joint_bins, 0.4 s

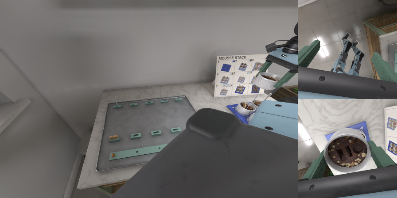R joints 87 125 -62 84 102 -99 -91, 123 -746 282, 1 0 -100, 81 -58 1, 82. L joints 144 74 -86 129 121 -111 90, 303 332 334, -1 0 -100, 49 -87 -1, 110. Torso joints 455. Base. Head -39 42. Camera 149 -53 537, 57 -47 -67, -64 -77 0

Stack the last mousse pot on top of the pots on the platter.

136 114 96 62 119 144 76 172 128 128 128 128 128 128 128 255 128 128 128 128 128 128
